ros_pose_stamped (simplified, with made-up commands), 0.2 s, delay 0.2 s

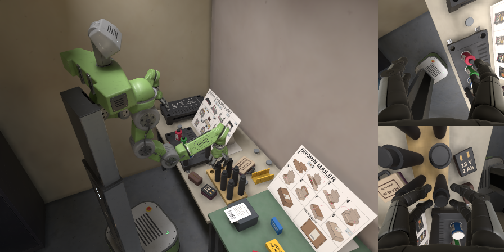R 457 -295 884, 0 0 -100, -96 27 0, 36, tips 18 -26 146, 18 26 146, -18 26 146, -18 -26 146. L 421 288 1000, 0 0 -100, 77 -64 0, 126, tips 18 74 147, 18 -74 147, -18 -74 147, -18 74 147. Base. Camera -321 -1036 2022, 48 62 -62, 78 -63 -3
right_pose: {position: {x: 0.4569, y: -0.2949, z: 0.8844}, orientation: {x: 0.606, y: -0.795, z: -0.002, w: 0.001}}
right_gripper: {position: 0.0357}
right_thumb: {thumb_x: 0.0185, thumb_y: -0.0256, thumb_z: 0.1465}
right_index: {index_x: 0.0184, index_y: 0.0261, index_z: 0.1464}
right_middle: {middle_x: -0.0184, middle_y: 0.0258, middle_z: 0.1464}
right_ring: {ring_x: -0.0184, ring_y: -0.0255, ring_z: 0.1464}
left_pose: {position: {x: 0.4206, y: 0.2883, z: 0.9997}, orientation: {x: 0.907, y: 0.422, z: 0.001, w: 0.001}}
left_gripper: {position: 0.1261}
left_thumb: {thumb_x: 0.0184, thumb_y: 0.0740, thumb_z: 0.1466}
left_index: {index_x: 0.0184, index_y: -0.0741, index_z: 0.1465}
left_middle: {middle_x: -0.0184, middle_y: -0.0741, middle_z: 0.1465}
left_ring: {ring_x: -0.0184, ring_y: 0.0741, ring_z: 0.1465}
base: {forward: 0.0000, left: 0.0000, turn_left: 0.000}

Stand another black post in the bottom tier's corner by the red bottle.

right_pose: {position: {x: 0.4565, y: -0.2945, z: 0.8641}, orientation: {x: 0.606, y: -0.795, z: 0.000, w: 0.000}}
right_gripper: {position: 0.0199}
right_thumb: {thumb_x: 0.0185, thumb_y: -0.0169, thumb_z: 0.1465}
right_index: {index_x: 0.0184, index_y: 0.0178, index_z: 0.1464}
right_middle: {middle_x: -0.0184, middle_y: 0.0174, middle_z: 0.1464}
right_ring: {ring_x: -0.0184, ring_y: -0.0173, ring_z: 0.1464}
left_pose: {position: {x: 0.4206, y: 0.2882, z: 0.9997}, orientation: {x: 0.907, y: 0.422, z: 0.000, w: 0.001}}
base: {forward: -0.0002, left: -0.0001, turn_left: 0.000}
